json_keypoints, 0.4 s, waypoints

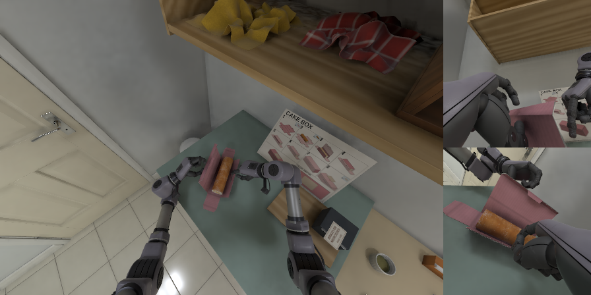R 501 -115 85, 3 2 -100, 52 86 3, 0, tips 32 78 94, 26 110 122, 5 40 64, -11 37 59, -27 36 55. L 545 78 137, 31 -88 -36, -53 16 -83, 15, tips 15 -26 108, 23 -68 110, 5 -44 74, -11 -40 66, -27 -38 60. Base. Head 0 57. Camera 230 0 786, 54 0 -84, 0 -100 0
{"right": {"points": [497.5, -116.7, 205.2, 495.4, -123.2, 84.9, 505.8, -106.1, 85.5], "thumb": [32.4, 78.0, 94.1], "index": [26.5, 110.3, 121.5], "middle": [5.0, 40.4, 64.0], "ring": [-11.2, 37.3, 58.7], "little": [-26.9, 36.4, 54.6]}, "left": {"points": [507.7, 183.2, 181.2, 535.7, 80.6, 122.9, 554.3, 75.2, 152.0], "thumb": [15.3, -25.8, 108.3], "index": [22.8, -67.7, 110.0], "middle": [5.0, -43.8, 74.2], "ring": [-11.3, -40.1, 65.9], "little": [-27.0, -37.6, 59.6]}, "base": [0.0, 0.0, 0.000], "head": [-0.001, 0.999]}

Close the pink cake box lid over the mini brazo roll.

{"right": {"points": [503.3, -109.0, 175.3, 501.2, -115.6, 55.0, 511.5, -98.4, 55.6], "thumb": [32.8, 78.1, 94.6], "index": [26.4, 109.6, 121.4], "middle": [5.0, 39.8, 64.6], "ring": [-11.0, 37.3, 58.7], "little": [-26.9, 35.7, 55.1]}, "left": {"points": [507.6, 183.1, 181.2, 535.7, 80.5, 123.0, 554.1, 75.1, 151.6], "thumb": [15.4, -25.8, 108.4], "index": [22.7, -67.8, 110.1], "middle": [5.0, -43.8, 74.5], "ring": [-11.5, -40.0, 66.0], "little": [-27.3, -37.6, 58.9]}, "base": [0.0, 0.1, 0.000], "head": [-0.002, 1.001]}
